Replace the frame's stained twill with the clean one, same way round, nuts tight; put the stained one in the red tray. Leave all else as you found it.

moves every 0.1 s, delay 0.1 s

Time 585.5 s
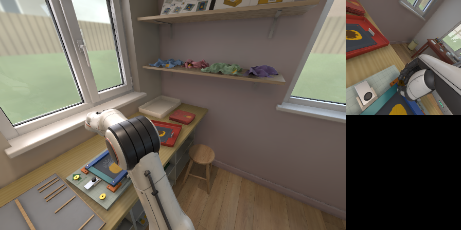C529 R444643386500600501597500476015t521548676i534586677m508583677r486561580l469559573e475552316

R501499500499542501500
R501499499499521501500
hold
hold
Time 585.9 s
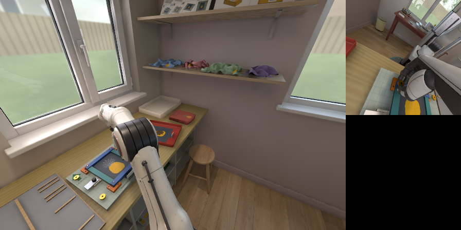C529 R444644386500600500575500434015t522548676i534586677m508583677r486561580l469559573e474556322

Rt502513496i498493498m500496498
Rt501505499i499497499m500498499
Rt500499500i500501500m500501500
Rt500499500m500501500
Rt500499500i500502500m500502500
Rt500498500i500502500m500503500
Rt500495500i500505500m500506500r500499501l500499501
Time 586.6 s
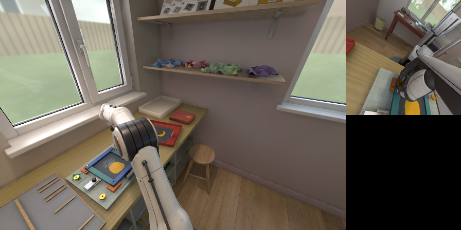C529 R444643386500600500575500434021t521545677i534588678m508586677r486561580l469559573e474556323

Rt500491500i500507500m500509501r500497504l500499502
Rt500493500r500497509l501497508
Rt500497500m501505501r500498508l501497506
Ri499501500l502497505
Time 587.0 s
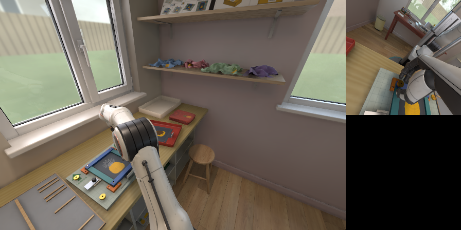C529 R444643386500600500575500434036t521537677i534595678m508594678r486558586l469556578e474556323

Rr500500503l501499503
Rr500500503
Rr500500503l500500502
Rr500500503l500500502
R501499500500495500500
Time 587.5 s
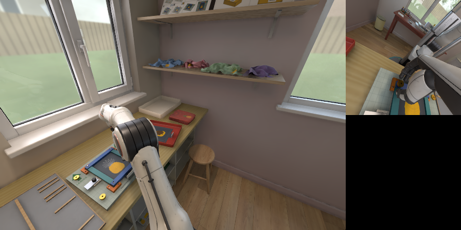C529 R444643386500600500575500434037t521538677i533595678m509595678r486557592l470555582e474556323

R501499500500487500500l500501502
R500499499500471500500
R500499499500455500500
R500498499500447500500
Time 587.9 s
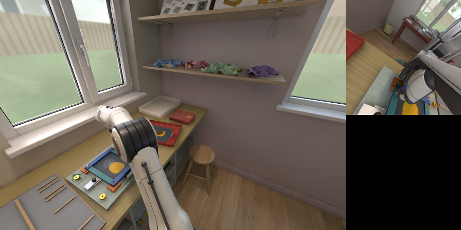C529 R444644386500600499588500453037t521538677i533595678m509595678r486557594l469555585e474554319

R500498499501446500500
R500498499501446500500
R500498498501446500500
R501498498501447501500
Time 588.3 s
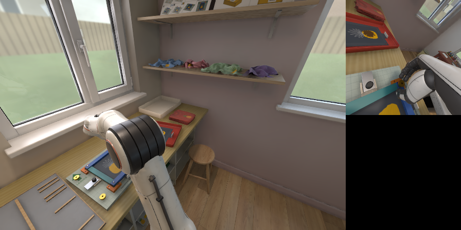C529 R444644386500600499591500541037t521538677i533595678m509595678r486557594l469555585e485541298

R501498499501449501500
R501498499501451501500
R501499498501451501500
R501498499501458501500
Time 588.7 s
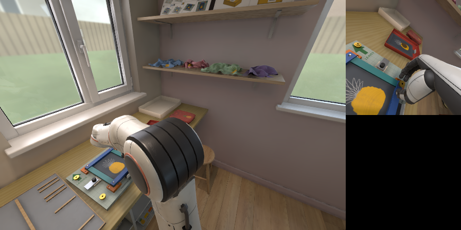C529 R444644386501600499536501593037t521538677i533595678m509595678r486557594l469555585e501536283

R501498499501469501500
R501499500501477501500
R501499500500479501500
R502499500500480502500
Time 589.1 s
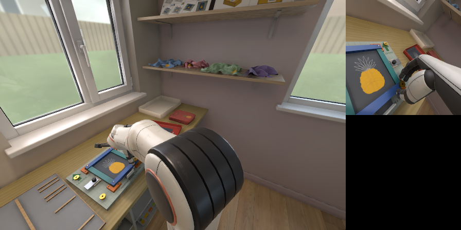C529 R444644386502600500494500600037t521538677i533595678m509595678r486557594l469555585e505535279

R502499500500480502500
R502499500500482501500
R501498501501484501500
R501499501500484501500
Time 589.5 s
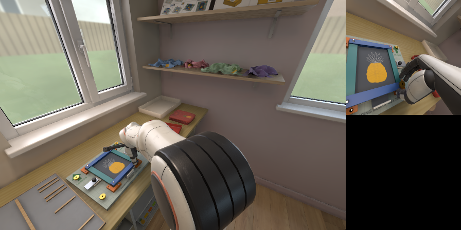C529 R444644386501600499464501593037t521538677i533595678m509595678r486557594l469555585e507535277

R501499500500485501500
R501499501500485501500
R501500500500484501500
R501500500499483501500
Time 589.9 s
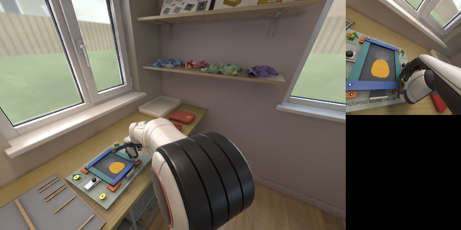C529 R444643386501600500443500582037t521538677i533595678m509595678r486557594l469555585e506535278

R501499500499481500500
R500499500499479500500
R500500500500479501500
R501500500500479501500
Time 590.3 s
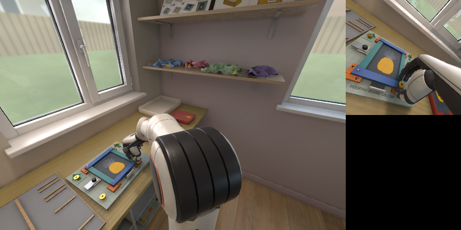C529 R444643386501600500419501558037t521538677i533595678m509595678r486557594l469555585e505536284

R501500500499475501500
R501500500499468500500
R500500500499463500500
R500500500498457500500
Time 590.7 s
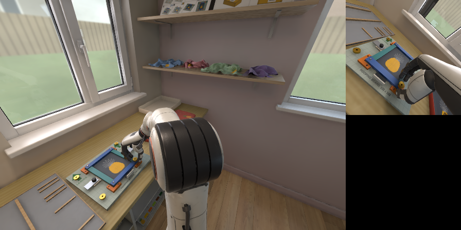C529 R444643386500600502402500519037t521538677i533595678m509595678r486557594l469555585e502538296

R501501500498452500500
R501501500498449500500
R501501500498448499500
R501501500498461499500
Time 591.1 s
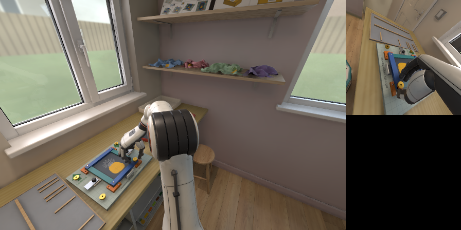C529 R444643386499600502415500447037t521538677i533595678m509595678r486557594l469555585e496546316

R501501500498482499500
R501500499
hold
hold
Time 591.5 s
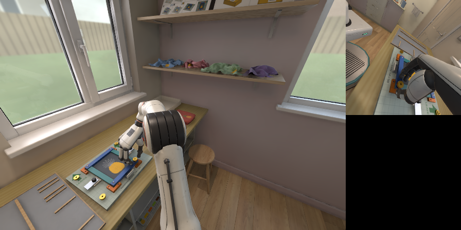C529 R444643386499600501431500427037t521538677i533595678m509595678r486557594l469555585e493548320

Rt500506500i500496500m500494500
Rt500511500i500490500m500489500
Rt500512500i500489500m500488500
Rt500499500i500491500m500495500
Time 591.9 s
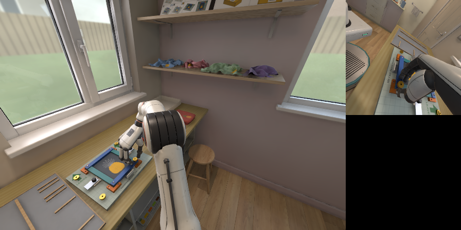C529 R444643386500600500431500428027t521542677i533591678m509590678r486557594l469555585e493549320

Rt500500499i500501500
Rt501508497i499498499m499497498r500500498l501500498
Rt502518495i499496498m499494497r500500496l501501496
Rt501512497i499496498m500496498r500500496
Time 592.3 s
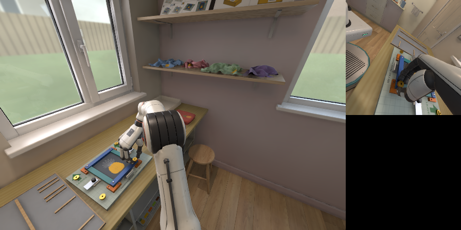C529 R444643386500600500431500428018t521546676i533587678m509584678r486557593l470555584e493549320

Rt501511497i499494498m500496498r500500496l501501496
Rt501512497m500495498r500500496l501501496
Ri499493498r500500496
Rt501513497r500501496l500501497
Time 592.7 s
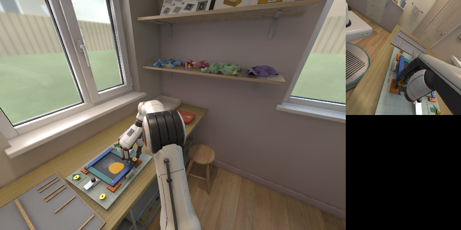C529 R444644386500600500431500428017t521547676i533587678m509583677r486557588l470557579e493549320

R500499499500511500500i499493498r500501496l500501497
R500499499500532500500t502514496m500495498r499501496l500501497
R501499498500547500500t502515496i499492498m500494498r499501496l500501497
R501498498501551500500t503517494i498491497m499493497l500501497
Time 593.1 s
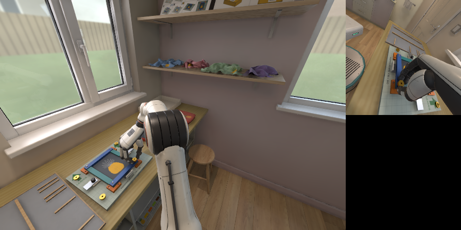C529 R444644386500600500417500444016t521547676i534586677m509583677r486558583l470558575e496546316

R501498498501550500500t503518494r500502498l500501498
R501499498502546501500
R500498499502542501500m500493497r500502499
R500498499502535500500
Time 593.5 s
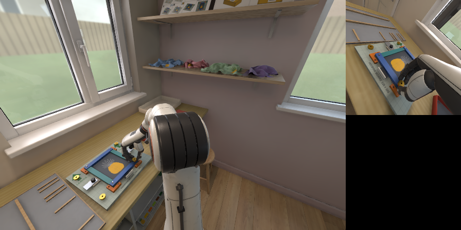C529 R444644386501600499403501523015t521548676i533586677m508583677r486560580l469560572e503537292

R500498499502528500500
R500498499502526500500
R500498499502525500500
R500498499501521500500
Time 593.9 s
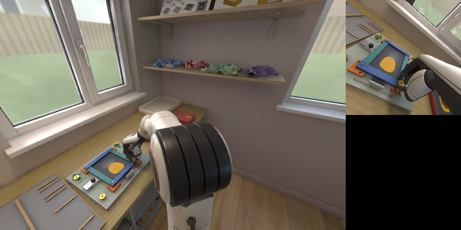C529 R444644386500600499419501558016t521548676i533586677m508583677r486561579l469560572e504536284

R500498499501517500500
R500498500501516499500
R500498500501516499500
R499498500501516500500
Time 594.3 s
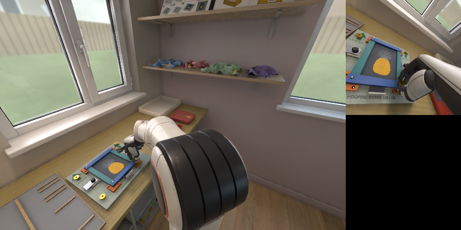C529 R444644386500600499441501581016t521548676i533586677m508583677r486561579l469560572e506535278

R499498499501516500500
R499498499501516499500
R499498500500517499500
R499498500500517500500
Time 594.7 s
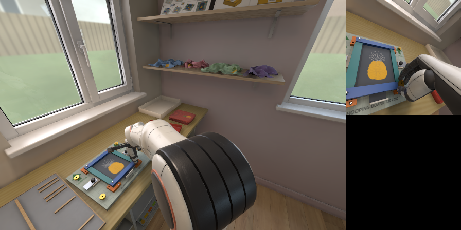C529 R444644386500600500460500592016t521548676i533586677m508583677r486561579l469560572e507535276

R499498500501517500500
R500498500501517499500
R499498500500517499500
R499498500500523499500
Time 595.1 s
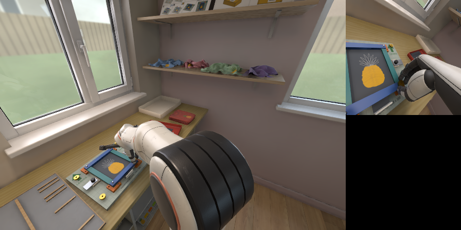C529 R444644386500600500488500599016t521548676i533586677m508583677r486561579l469560572e506535278

R500498500500531499500
R500498501500537499500
R500499501500543499500
R500499501500547499500
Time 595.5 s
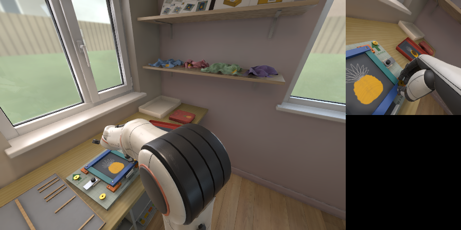C529 R444643386500600500529501596016t521548676i533586677m508583677r486561579l469560572e501536283

R499499500500550499500
R500499500500550499500
R500500500499550499500
R501500501499551499500
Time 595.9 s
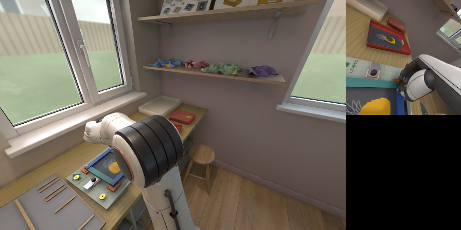C529 R444643386499600501590500543016t521548676i533586677m508583677r486561579l469560572e483543301

R501499501499552499500
R501499500499552500500
R501500500499551500500
R502500500499549500500
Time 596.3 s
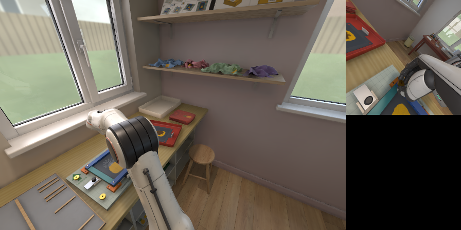C529 R444643386500600501594500467016t521548676i533586677m508583677r486561579l469560572e474553317

R502499500499532501500
R501498500499512501500
R501498499
hold
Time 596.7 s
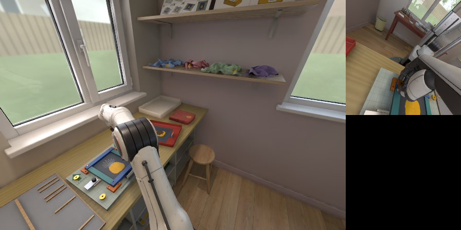C529 R444644386500600500575500434016t521548676i533586677m508583677r486561579l469560572e474556322

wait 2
Rt501510498i499494499m500497499
Rt500501500i500499500m500499500
Rt500499500i500501500m500501500
Rt500499499i500502499m500502499
Rt500499499i500502499m500502499
Rt500498500i500503500m500503500
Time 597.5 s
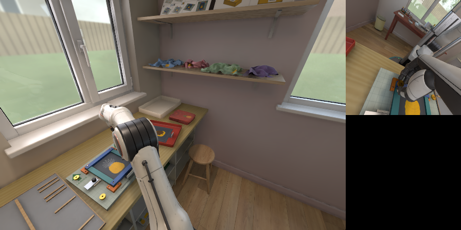C529 R444643386500600500575500434020t521545676i533588678m508584677r486561579l469560572e474556323

Rt500492501i500507501m500510501r500498503l500499502
Rr500497509l501497507
Rr500499507l500498505
Rr500499504l501497505
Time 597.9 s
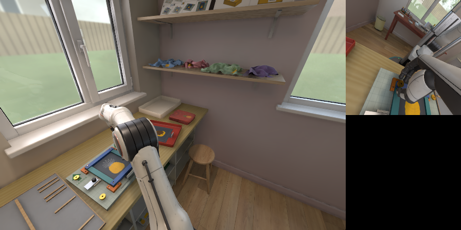C529 R444643386500600500575500434035t521538677i533595678m508594678r486558585l469557577e474556323

Rr500500503l501498504
Rt501500500l501498504
Rr500500503
Rr500500503l501500502
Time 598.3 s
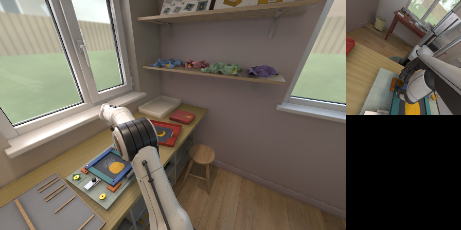C529 R444643386500600500575500434037t521537677i533595678m508595678r486558590l470555582e474556323

R501499499500497500500r500500503l501501502
R501498499500492500500
R501498499500480500500r500499502l500501501
R501499499500463500500l500500501
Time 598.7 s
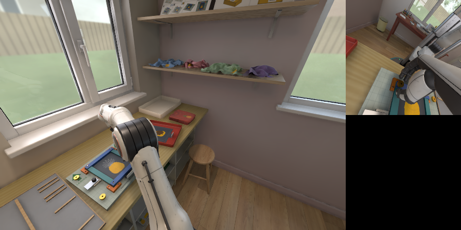C529 R444643386500600500581500441037t521537677i533595678m508595678r486558593l470555584e474555320

R500499499500450500500
R500498499500445500500
R500498499501445500500
R500498499501445500500
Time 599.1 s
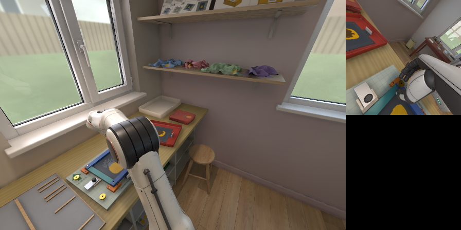C529 R445643386500600499599500512037t521537677i533595678m508595678r486557594l470555585e480544304

R500498498501447500500
R500498498501448501500
R501498499501450501500
R501499499501451501500
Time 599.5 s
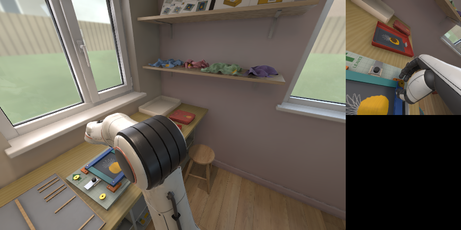C529 R444643386500600499567500574037t521537677i533595678m508595678r486557594l470555585e492538292

R501499498501453501500
R501498499501464501500
R501498500501475501500
R501499500500479501500
